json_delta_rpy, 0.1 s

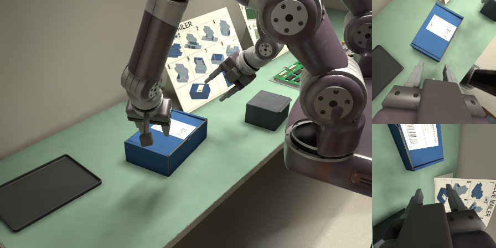R 434 -142 158, 67 0 -74, 74 0 67, 60. L 450 172 180, 23 -50 -83, -94 -34 -6, 50. Base. Camera -27 853 701, 42 -74 -52, -87 -50 0

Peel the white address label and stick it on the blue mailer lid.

{"done": true}
